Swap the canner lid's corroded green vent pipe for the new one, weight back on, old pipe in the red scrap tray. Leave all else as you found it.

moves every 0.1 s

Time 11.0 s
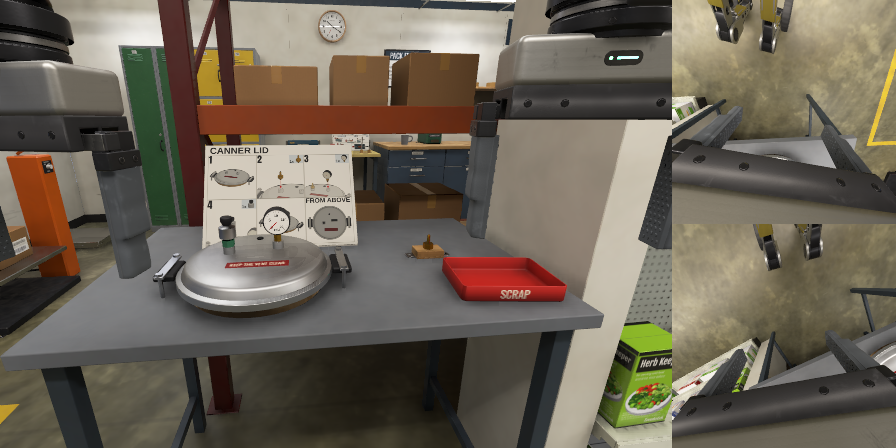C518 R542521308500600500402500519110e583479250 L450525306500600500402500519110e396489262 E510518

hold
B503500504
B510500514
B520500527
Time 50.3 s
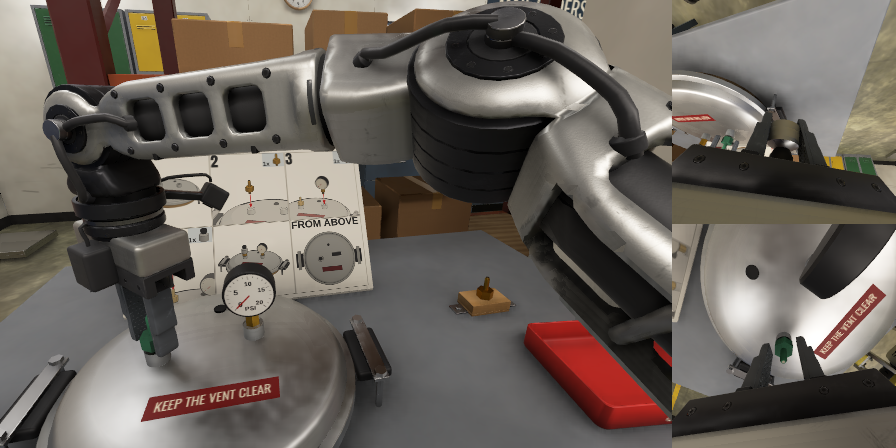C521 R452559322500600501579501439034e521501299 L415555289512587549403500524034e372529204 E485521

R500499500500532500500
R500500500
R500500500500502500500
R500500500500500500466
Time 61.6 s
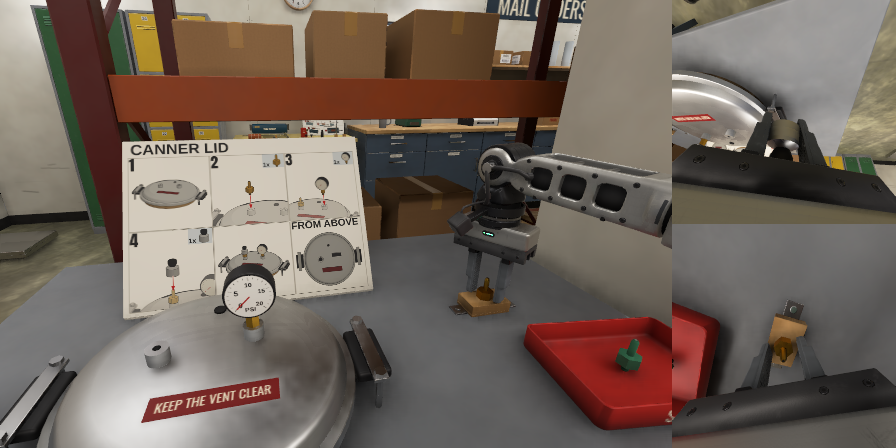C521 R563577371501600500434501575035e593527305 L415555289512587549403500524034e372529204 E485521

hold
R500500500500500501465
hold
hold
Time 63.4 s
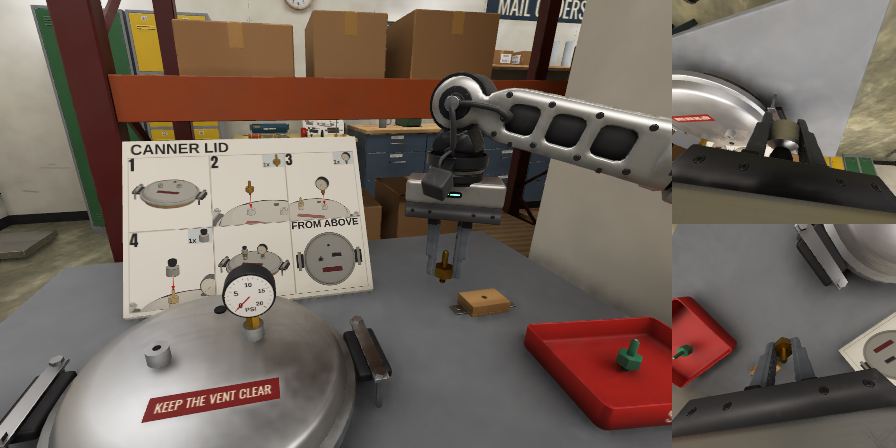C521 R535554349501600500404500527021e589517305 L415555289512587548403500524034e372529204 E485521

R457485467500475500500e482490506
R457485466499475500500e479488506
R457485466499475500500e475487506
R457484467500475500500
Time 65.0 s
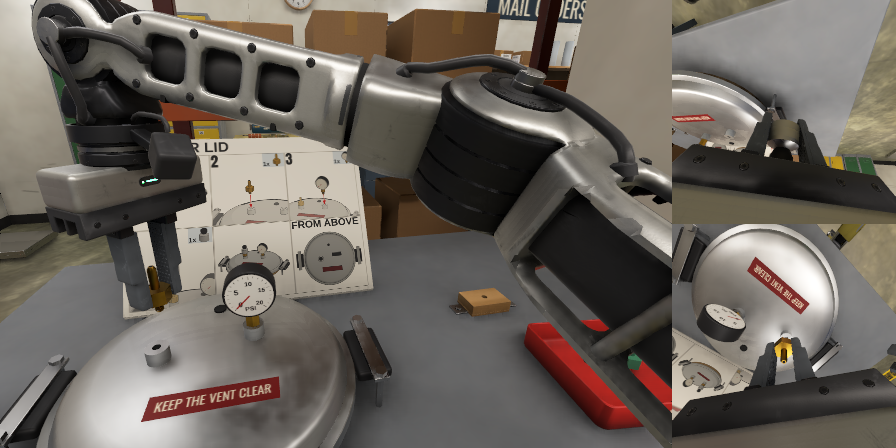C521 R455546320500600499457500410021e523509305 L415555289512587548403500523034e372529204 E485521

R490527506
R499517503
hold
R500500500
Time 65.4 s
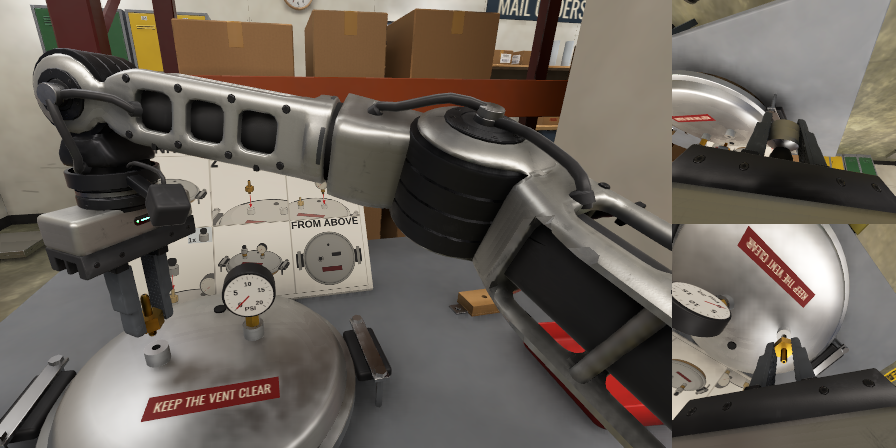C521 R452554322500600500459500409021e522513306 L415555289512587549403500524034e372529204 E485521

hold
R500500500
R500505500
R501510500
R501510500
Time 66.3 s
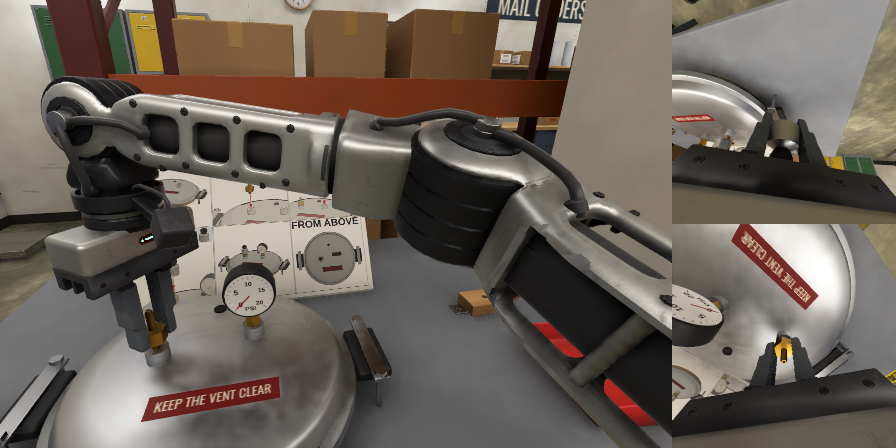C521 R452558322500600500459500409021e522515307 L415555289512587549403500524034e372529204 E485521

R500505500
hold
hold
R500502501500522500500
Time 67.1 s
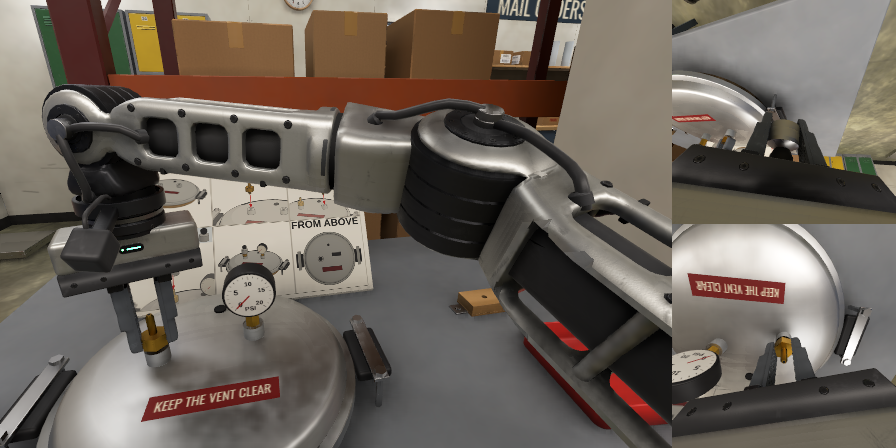C521 R452559322500600500409500459021e522512307 L415555289512587549403500524034e372529204 E485521

R500502501500556500500
R500502500500556500500
R500502500500557500500
R500502500500557500500
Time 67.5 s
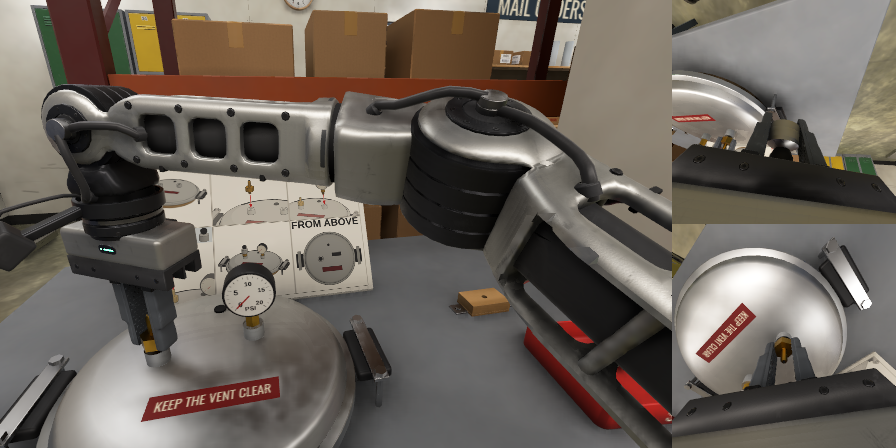C521 R452559322500600500408500540021e522510306 L415555289512587549403500524034e372529204 E485521

R500502500500556500500
R500502500500556500500e499491495
R500502500500556500500
R500502500500556500500
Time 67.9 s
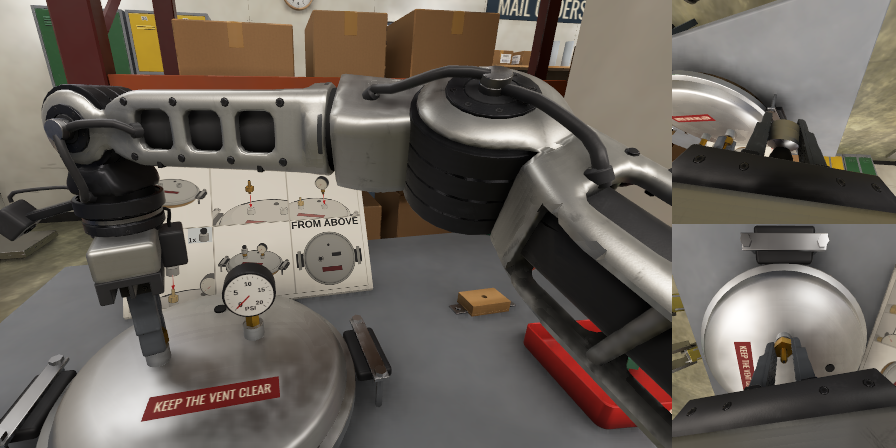C521 R452559322500600500467500594021e522507304 L415555289512587549403500524034e372529204 E485521

R500502500500556500500
R500502500500557500500
R500502500500557500500
R500502500500556500500e498491494
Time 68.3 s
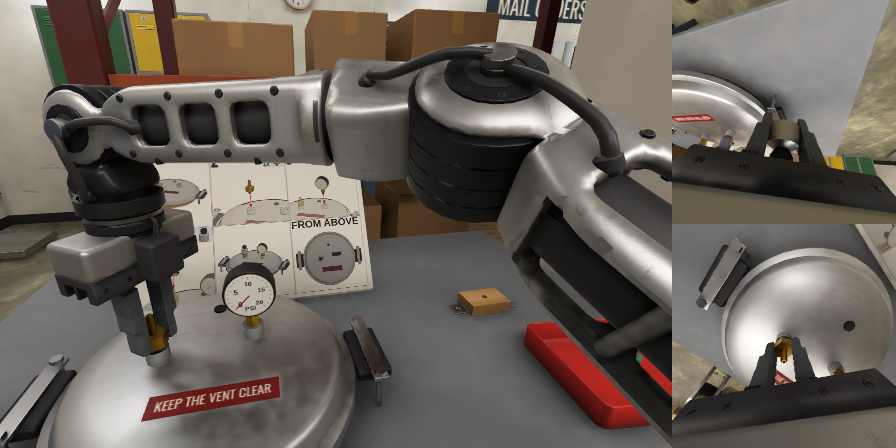C521 R452559322500600500547500588021e522504302 L415555289512587549403500524034e372529204 E485521

R500502500500556500500
R500502500500556500500
R500502500500556500500
R500502500500556500500
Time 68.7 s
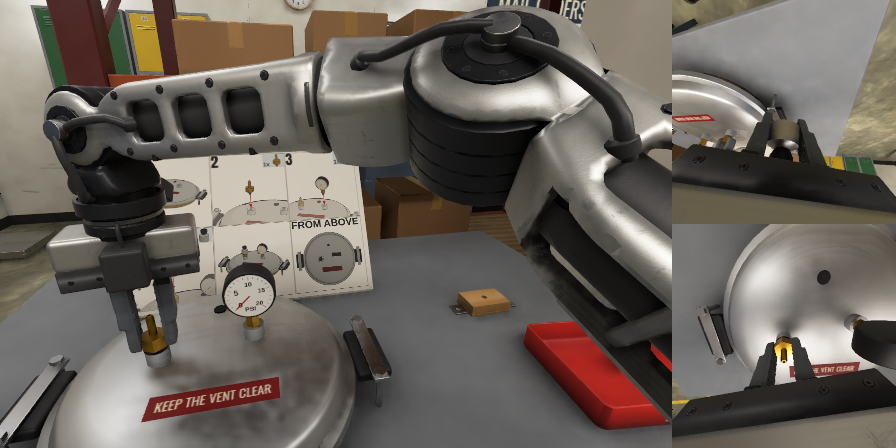C521 R452560322500600500597500525021e521501299 L415555289512587549403500524034e372529204 E485521

R500502500500556500500e496490490
R500502500500556500500
R500502500500556500500e498497496
R500502500500556500500e500501501
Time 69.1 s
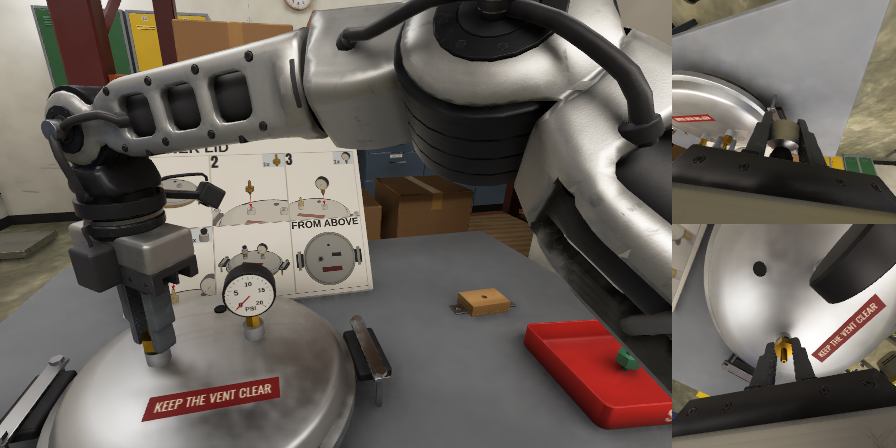C521 R452560322500600500584500446021e519498296 L415555289512587549403500524034e372529204 E485521

R500502500500556500500
R500502500500556500500
R500502500500553500500
R500502500500534500500
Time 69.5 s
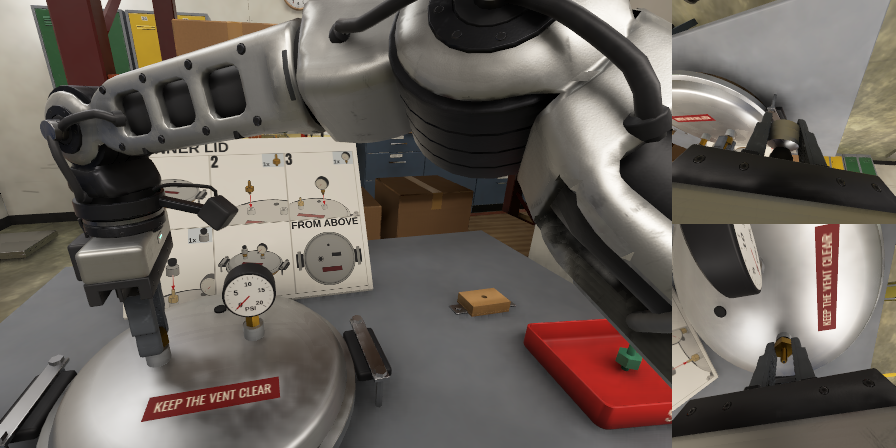C521 R452560322500600500519500402021e518496294 L415555289512587549403500524034e372529204 E485521

hold
hold
hold
R500502500500500500513
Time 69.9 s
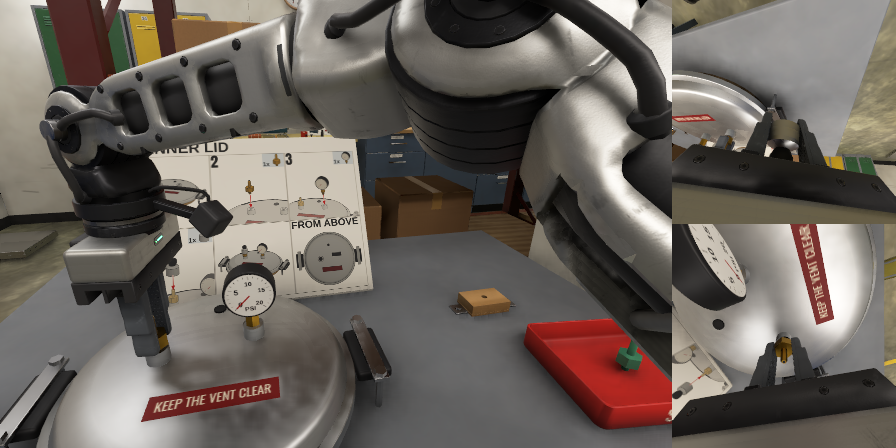C521 R452560322500600500508500400021e518495293 L415555289512587549403500524034e372529204 E485521

hold
hold
hold
R500499500500488500500
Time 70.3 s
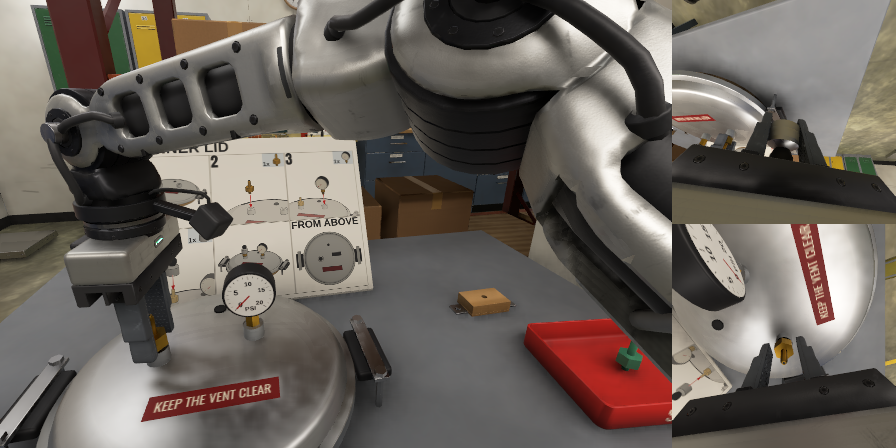C521 R452560322500600500510500401034e518496293 L415555289512587549403500524034e372529204 E485521

R500499500500467500500
R500499500500451500500
R500499501500446500500
R500500501500446500500
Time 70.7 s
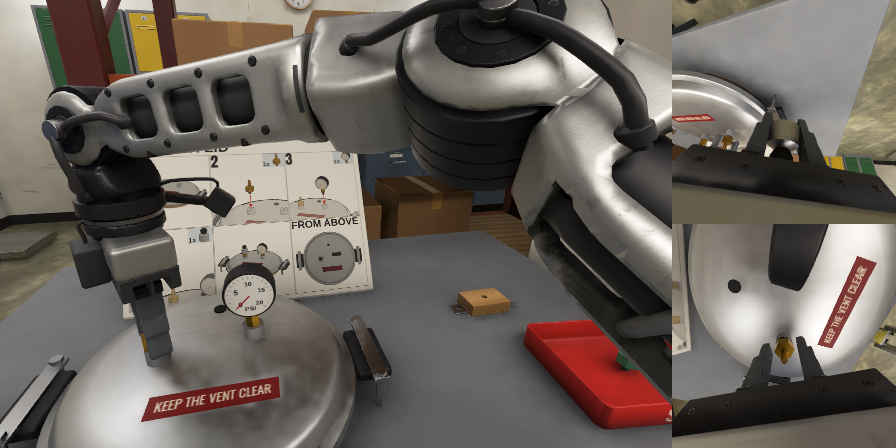C521 R452560322500600500572500431034e520498297 L415555289512587549403500524034e372529204 E485521

R500500500500446501500
R500499499500446500500
R500499500500446500500
R500500500500446500500
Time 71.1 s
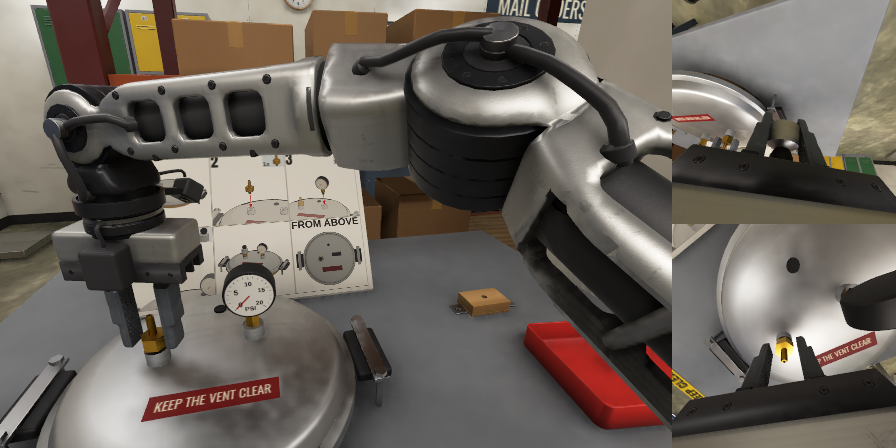C521 R452559322500600499600500504034e521502300 L415555289512587549403500524034e372529204 E485521

R500500500500446500500
R500500500500446500500
R500500500500446500500
R500500500500446500500
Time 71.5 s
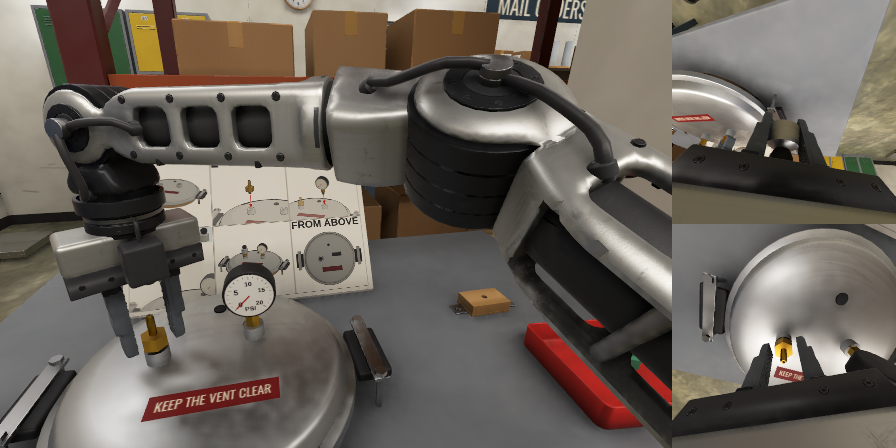C521 R452559322500600500566500575034e522506303 L415555289512587549403500524034e372529204 E485521

R500500499500446500500
R500500500500446500500
R500500500500446500500e501505503
R500500500500446500500
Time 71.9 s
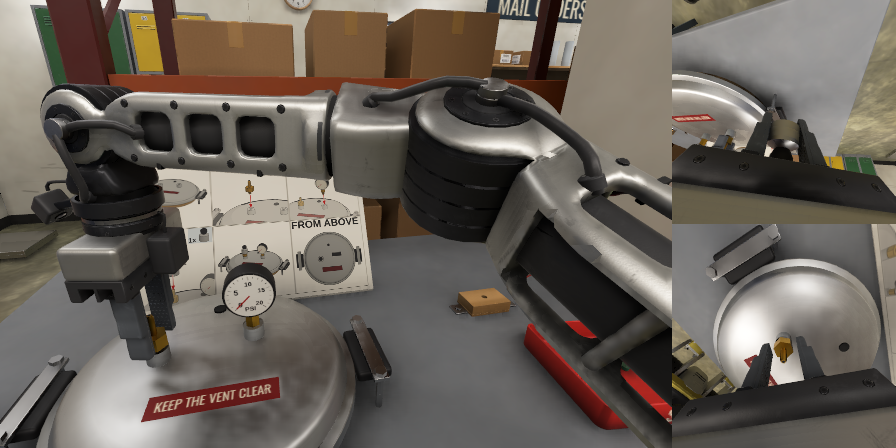C521 R452559322501600500492500600034e522509305 L415555289512587549403500524034e372529204 E485521

R500500500500446500500
R500501500499446500500
R500500500500446500500
R500500500500446500500
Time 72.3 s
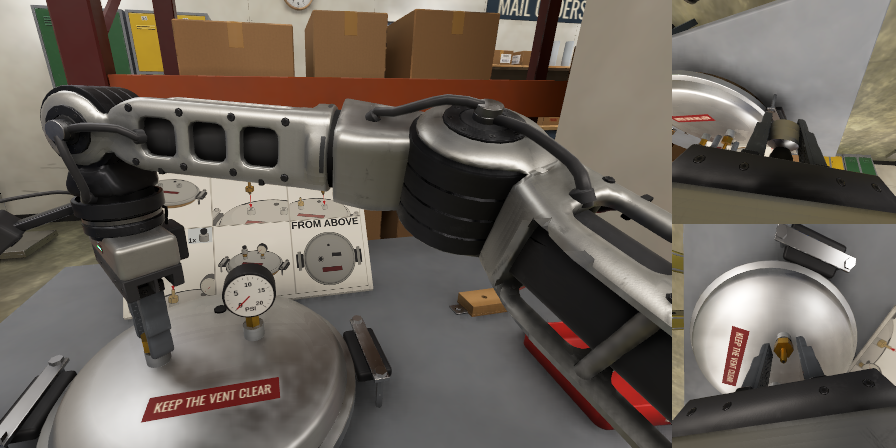C521 R452559322500600500423500563034e522512306 L415555289512587549403500524034e372529204 E485521

R500500500500446500500
R500500500500446500500e500503501
R500500500500446500500
R500500500500446500500
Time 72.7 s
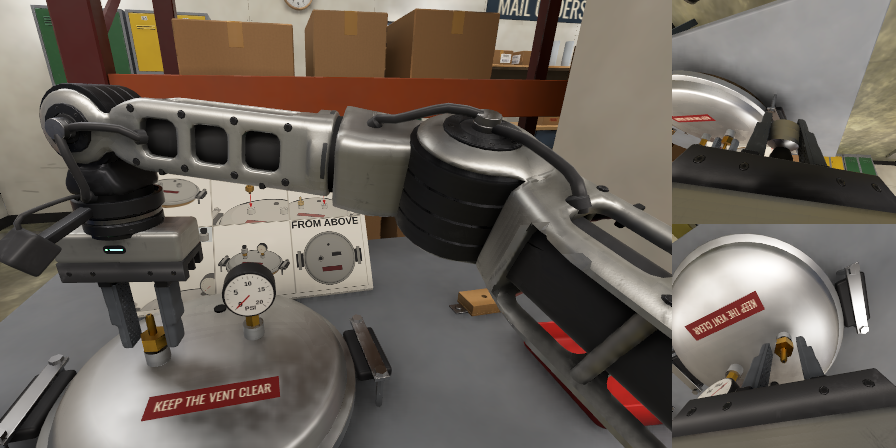C521 R452559322500600501401500488034e522514307 L415555289512587549403500524034e372529204 E485521

R500500500500446500500
R500500500500457500500
R500500500500479500500
hold
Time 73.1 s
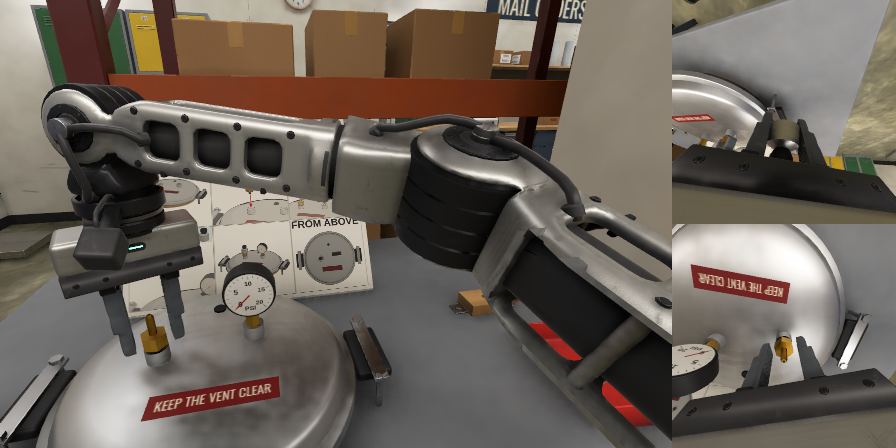C521 R452559322500600500418500443034e522516308 L415555289512587549403500524034e372529204 E485521

R500500500500500500500
R500500500500500500466
hold
hold
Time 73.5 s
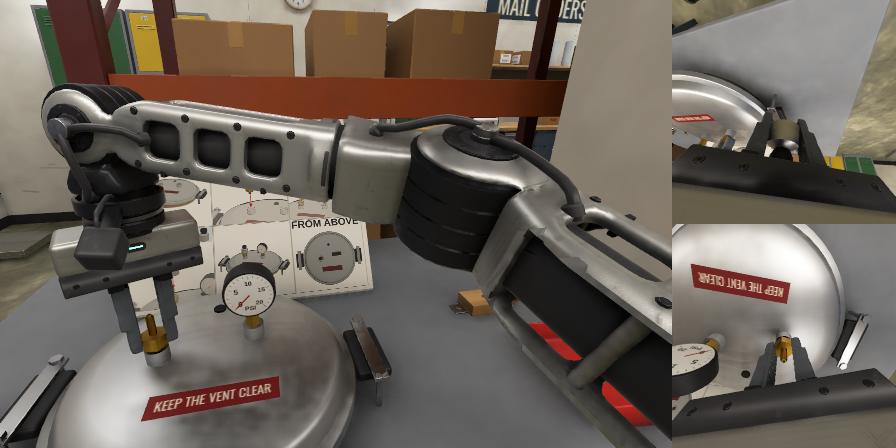C521 R452559322500600500418500443021e522516308 L415555289512587549403500524034e372529204 E485521

hold
R500500500500512500500
R500500500500533500500
R500500500500547500500
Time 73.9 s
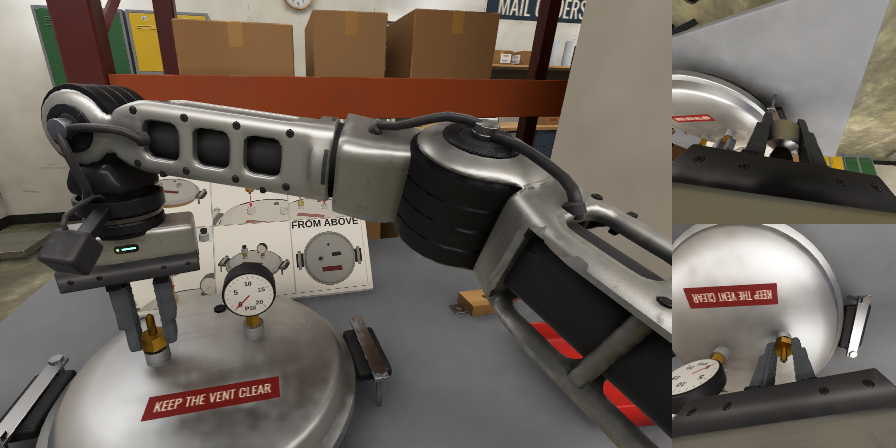C521 R452559322500600500404500471021e522515308 L415555289512587549403500524034e372529204 E485521

R500500500500552500500
R500500500500553500500e500492497
R500500500500553500500
R500500500500552500500
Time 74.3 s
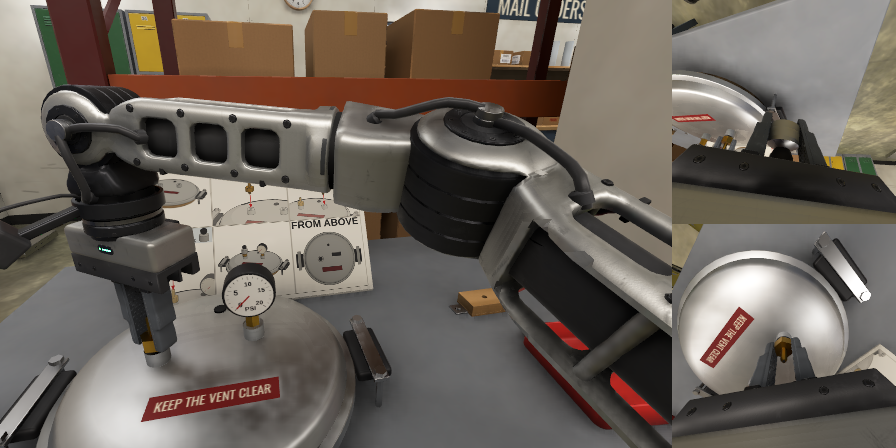C521 R452560322500600500412500547021e522513307 L415555289512587549403500524034e372529204 E485521

R500500500500552500500
R500500500500553500500
R500500500500553500500
R500500500500552500500
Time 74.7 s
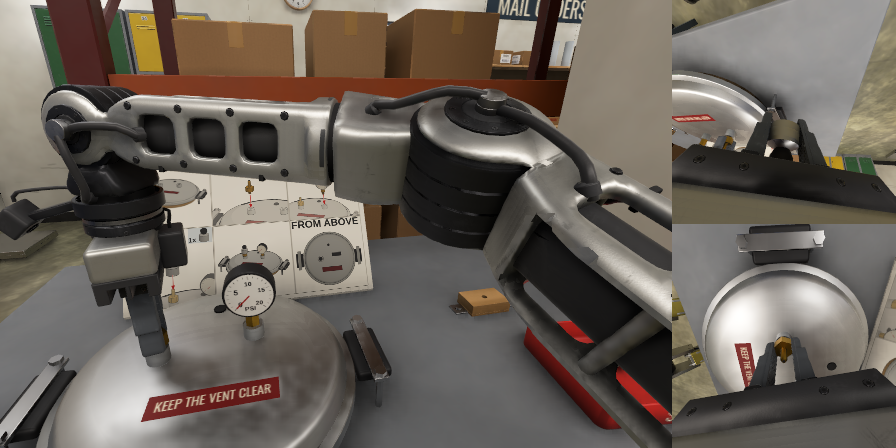C521 R452560322500600500470500595021e522510306 L415555289512587549403500524034e372529204 E485521

R500500500500552500500
R500500500500553500500e499491495
R499500500500553500500
R499500500500553500500
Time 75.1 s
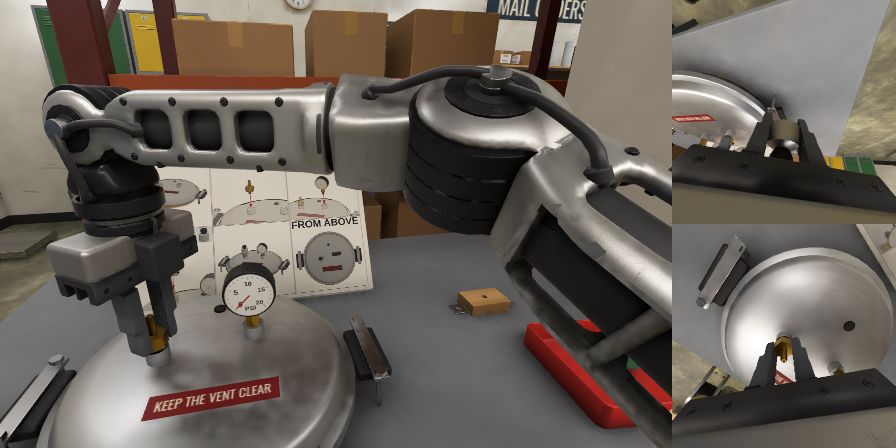C521 R452559322500600500546500589021e522507304 L415555289512587549403500524034e372529204 E485521

R500500500500553500500
R500500500500552500500
R500500501500552500500
R500500501500553500500
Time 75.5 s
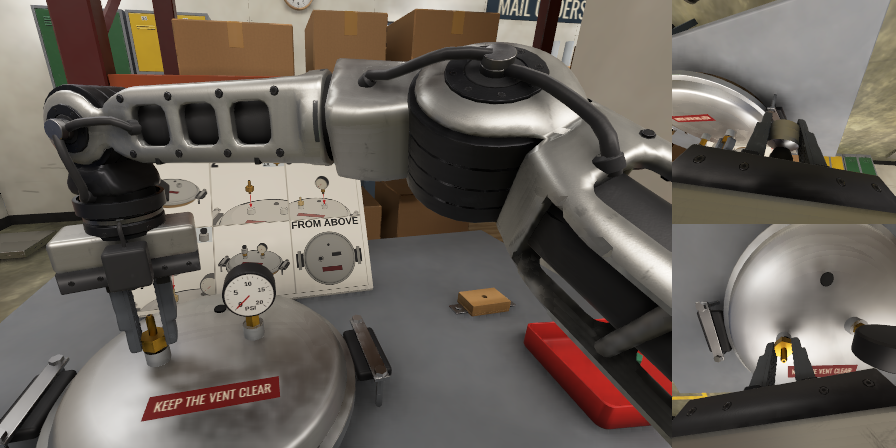C521 R452560322500600500595500531021e522505302 L415555289512587549403500524034e372529204 E485521

R500500501500553500500
R500500501500553500500e498490493
R500500501500553500500
R500500501500552500500
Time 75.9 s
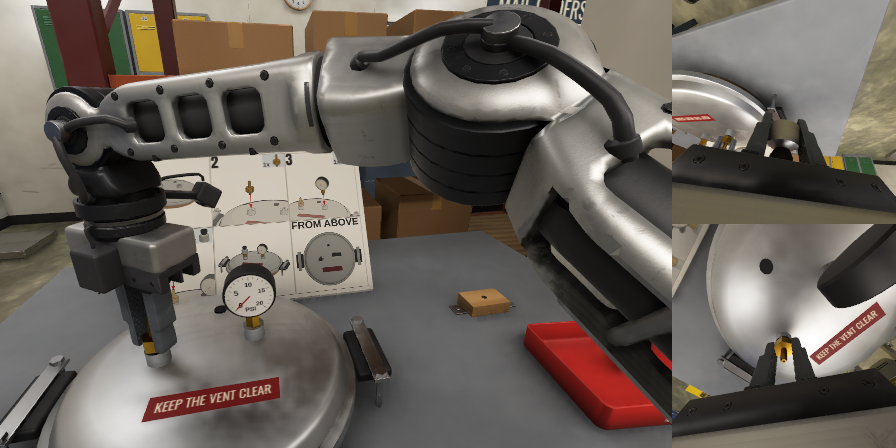C521 R452560322500600500589500454021e521501300 L415555289512587549403500524034e372529204 E485521

R500500501500552500500
R500500501500553500500
R500500501500553500500
R500500501500553500500
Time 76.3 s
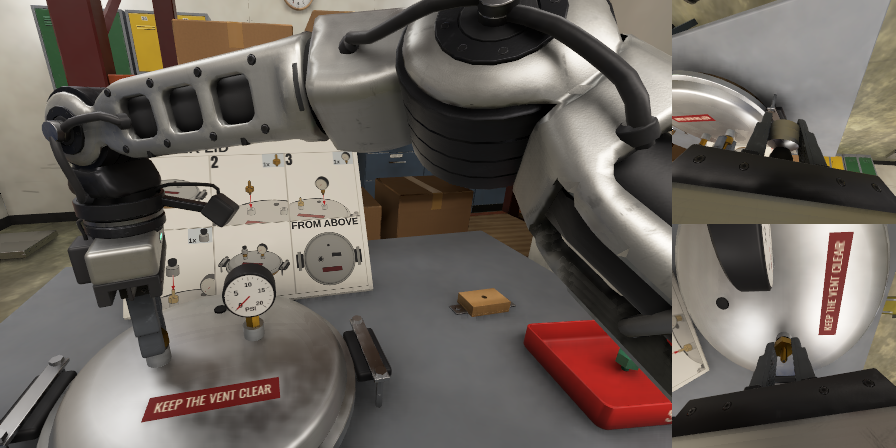C521 R452560322500600500531500405021e520498297 L415555289512587549403500524034e372529204 E485521

R500500501500553500500
R500500500500541500500e495492490
R500500500500520500500
hold
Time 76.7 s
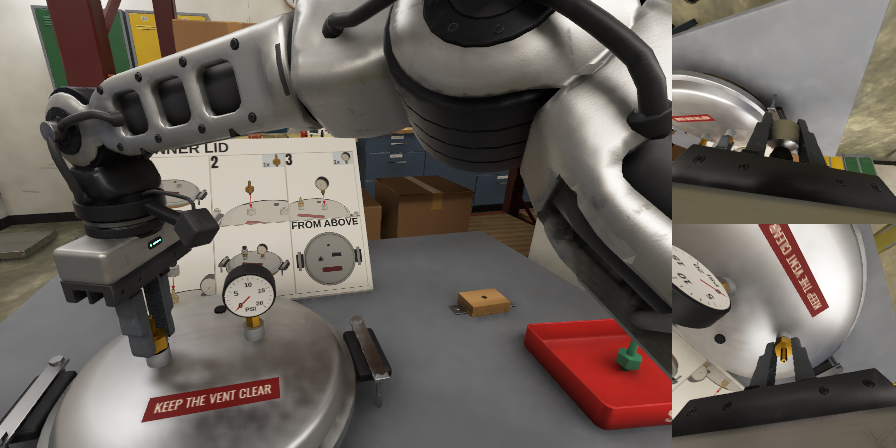C521 R452560322500600500484500401021e518495293 L415555289512587549403500524034e372529204 E485521

hold
R500500500500500500513
hold
hold
hold
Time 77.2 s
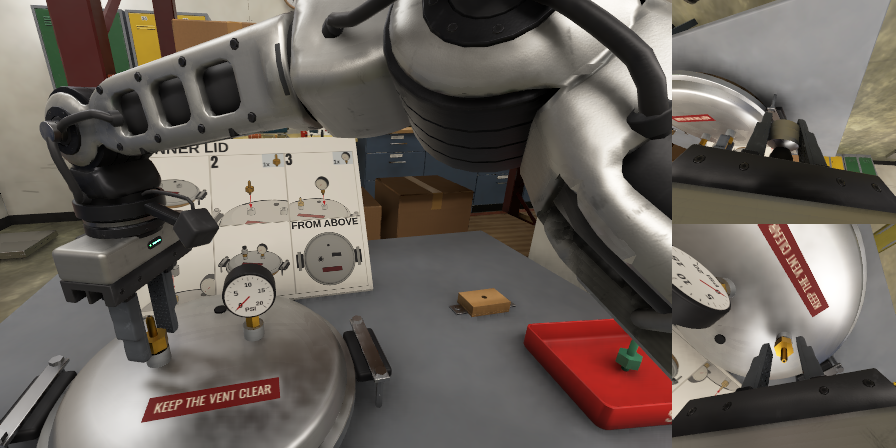C521 R452560322500600500484500401034e518495293 L415555289512587549403500524034e372529204 E485521

R500500500500496500500
R500500500500477500500
R500500500500457500500
R501500500500448500500
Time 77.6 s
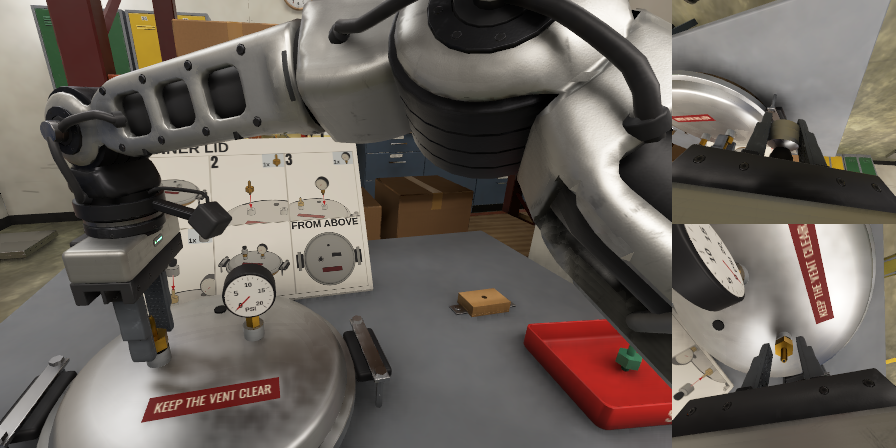C521 R452560322500600500516500401034e519497295 L415555289512587549403500524034e372529204 E485521

R500500500500446500500
R500500500500446500500
R500500500500446500500
R501500500500446500500
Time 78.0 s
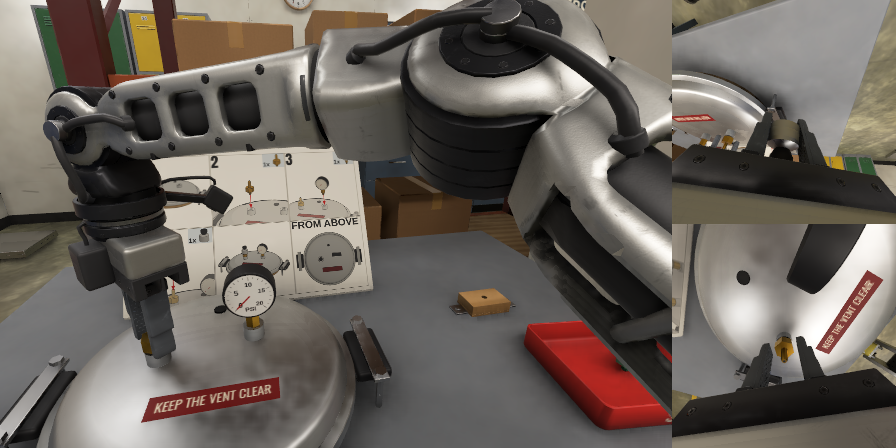C521 R452560322500600500582500443034e521500299 L415555289512587549403500524034e372529204 E485521

R500500500500446500500
R500500500500446500500
R500500500500446501500
R500500500500446501500
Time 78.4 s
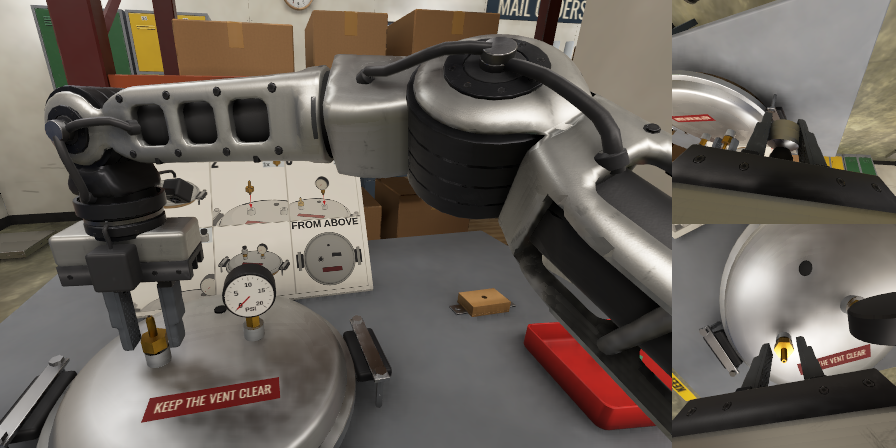C521 R452560322500600500598500520034e522504302 L415555289512587549403500524034e372529204 E485521

R500500500500446500500e500505503
R500500500500446500500
R500501500500446500500
R500501500500446500500
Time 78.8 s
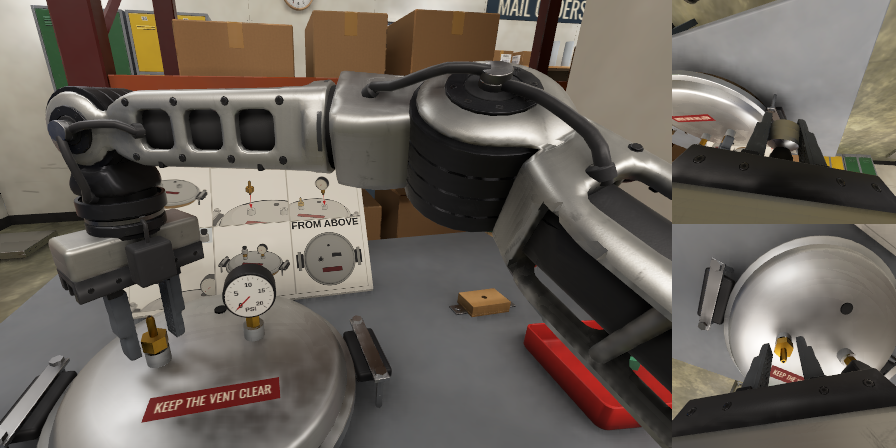C521 R452560322500600499554500584034e522507304 L415555289512587549403500524034e372529204 E485521

R500500500500446500500
R500500500500446500500
R500500500500446500500
R500500500500446500500
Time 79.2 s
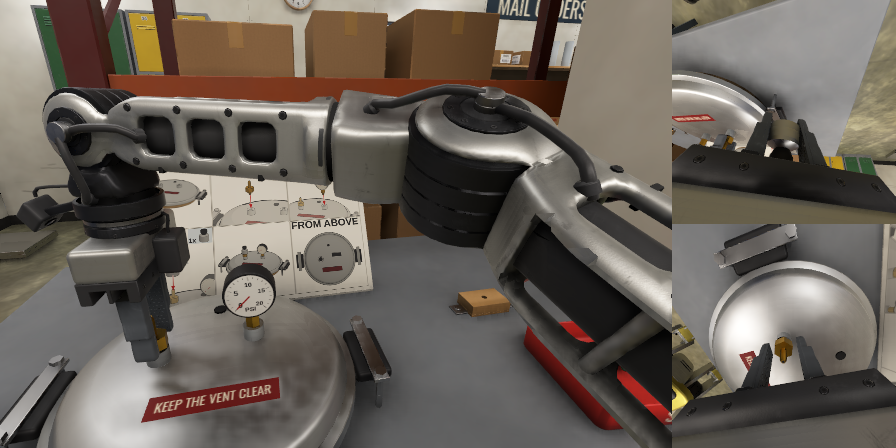C521 R452560322501600500476500597034e522510305 L415555289512587549403500524034e372529204 E485521

R500500500500446500500
R500500500500445500500
R500500500500445500500
R500500500500446500500e501503501
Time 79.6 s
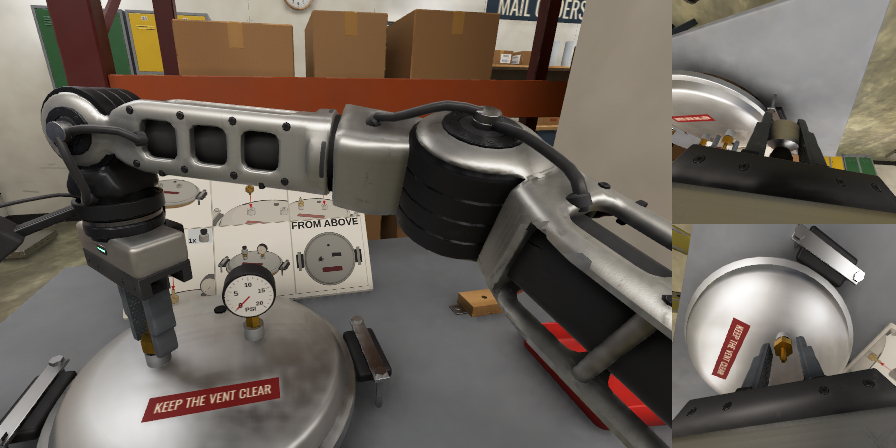C521 R452560322501600500413500550034e522513307 L415555289512587549403500524034e372529204 E485521

R500500500500446500500
R500500500500446500500
R500500500500450500500
R500500500500468500500
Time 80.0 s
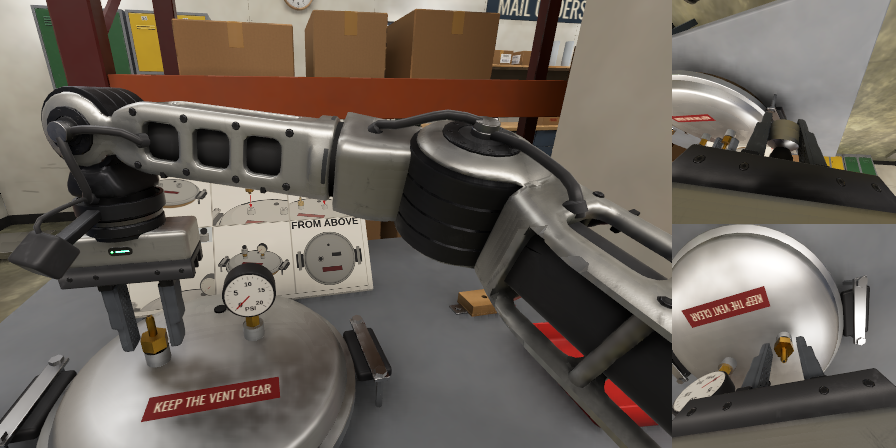C521 R452560322500600501403500474034e522515308 L415555289512587549403500524034e372529204 E485521

hold
hold
R500500500500500500466
hold
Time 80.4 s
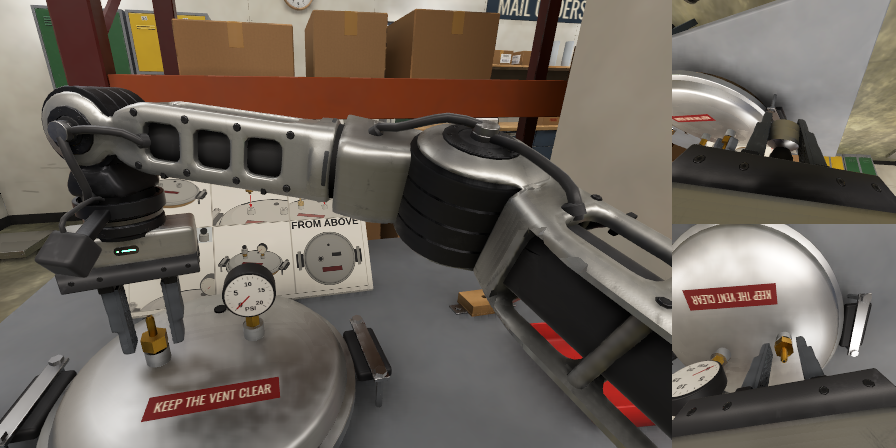C521 R452560322500600501407500464022e522515308 L415555289512587549403500524034e372529204 E485521

hold
hold
R500500500500504500500
R500500500500523500500
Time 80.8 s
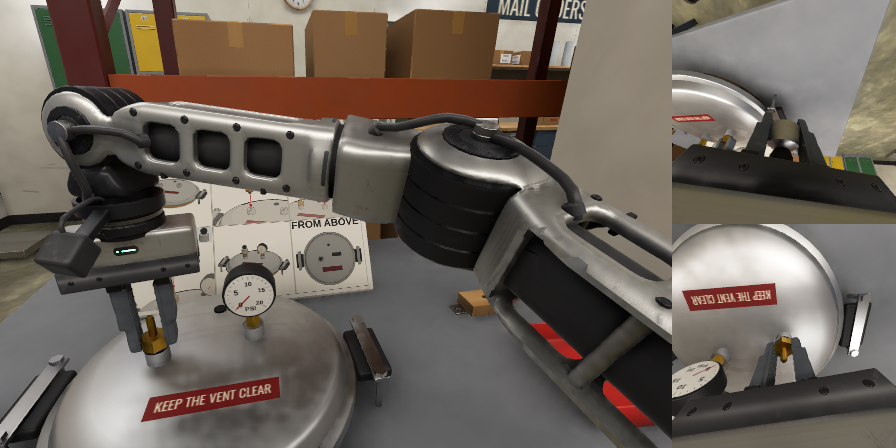C521 R452560322500600501406500466021e522515308 L415555289512587549403500524034e372529204 E485521

R500500500500543500500
R500500500500552500500
R500500500500554500500
R500500500500554500500e500492497
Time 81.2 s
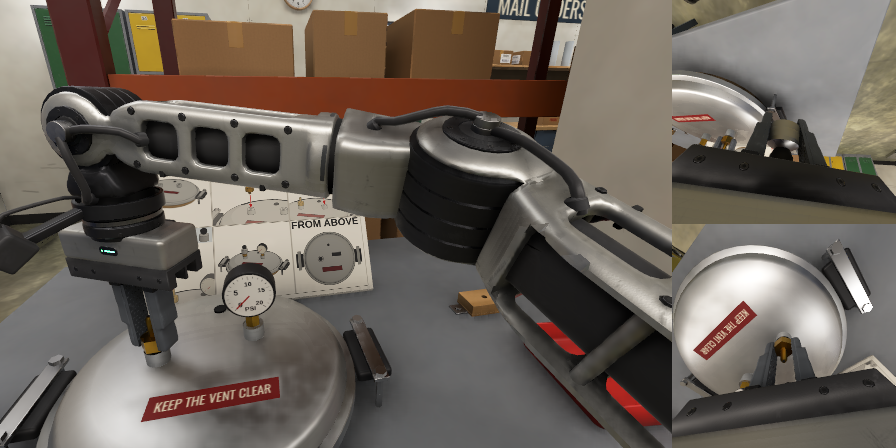C521 R452560322500600500406500535021e522514307 L415555289512587549403500524034e372529204 E485521

R500500500500554500500
R500500500500554500500
R500500500500554500500
R500500500500554500500
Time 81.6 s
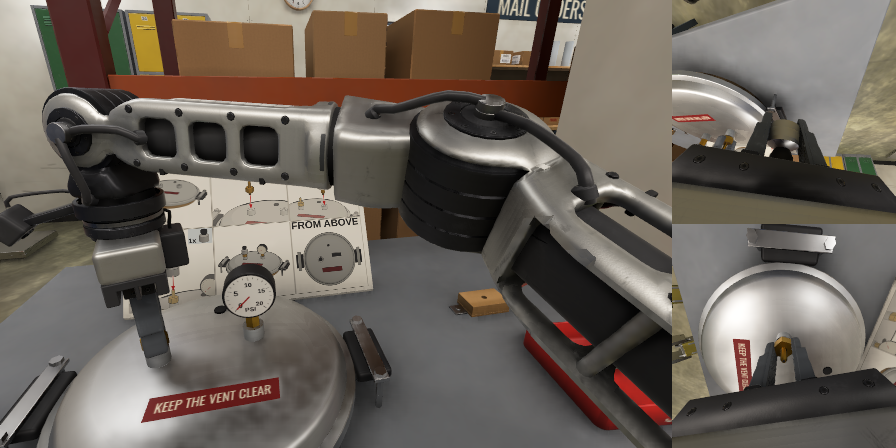C521 R452560322501600500460500592021e522511306 L415555289512587549403500524034e372529204 E485521

R500500500500555500500
R499500500500555500500e499492495
R499500500500554500500
R499500500500554500500
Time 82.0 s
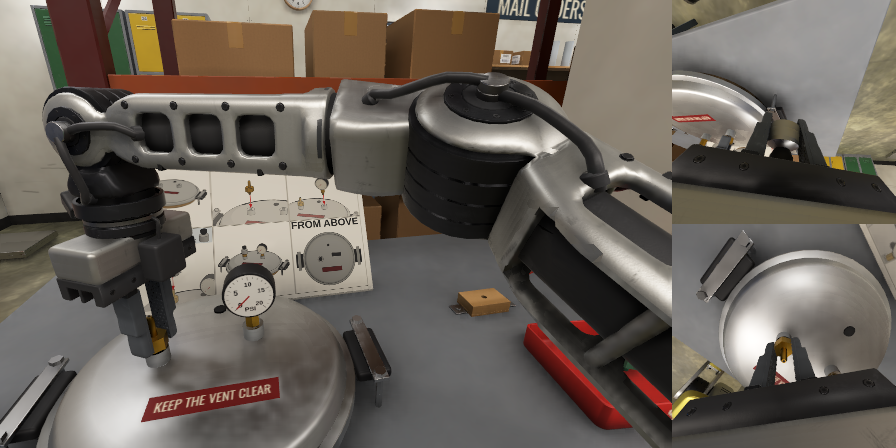C521 R452560322500600500539500592021e522508304 L415555289512587549403500524034e372529204 E485521

R499500500500554500500
R500500501500554500500
R500500501500554500500
R500500501500554500500e498490493
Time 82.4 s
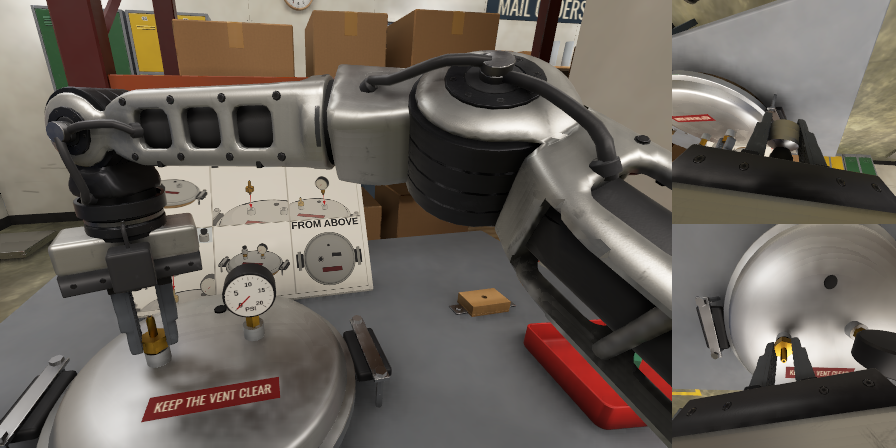C521 R452560322500600500593500536021e522505303 L415555289512587549403500524034e372529204 E485521

R500500501500554500500
R500500501500554500500
R500500501500555500500
R500500501500555500500
